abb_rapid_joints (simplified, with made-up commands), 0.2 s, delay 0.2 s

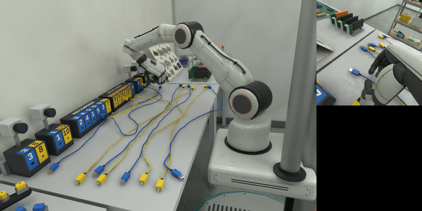R joints 27 45 59 -69 107 116, 598 -452 46, 20 -32 -93, -96 -28 -11, 8, tips 24 46 154, 25 88 157, 9 62 105, -14 57 94, -30 56 84. Torso joints 344. Base. Camera 86 826 429, 35 -87 -36, -94 -34 -8
MoveAbsJ [27.2,44.7,59.5,-68.9,107.5,115.6], v10, fine, tool0;
g_MoveTo 7.7;
Set_thumb [24.4,45.8,154.3];
Set_index [24.8,87.9,157.1];
Set_middle [9.0,61.8,105.0];
Set_ring [-13.9,56.8,93.7];
Set_little [-30.1,55.7,84.3];
Set_torso [344.2];
Set_base [0.0,0.0,0.0];

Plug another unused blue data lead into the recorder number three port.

MoveAbsJ [29.1,48.3,56.1,-69.7,108.4,117.0], v80, fine, tool0;
Set_thumb [23.8,45.7,154.2];
Set_index [24.9,86.8,157.0];
Set_middle [8.9,62.0,105.4];
Set_ring [-14.0,56.9,94.0];
Set_little [-29.7,55.6,83.8];
Set_base [-0.1,0.0,0.0];
